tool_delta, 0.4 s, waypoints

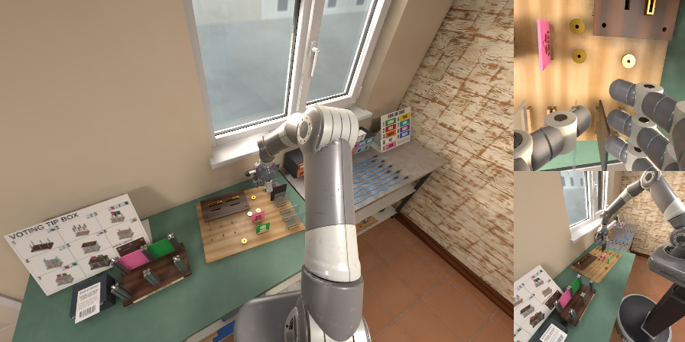R 35 768 678, -4 99 10, -35 -11 93, 14, tips 0 -20 175, 30 18 178, 0 18 178, -30 18 178. Base. Camera 963, 0 70 71, 100 0 0

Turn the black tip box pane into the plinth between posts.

R396523526500499501499t500500500i500500500m500499500r500500500 B500500500
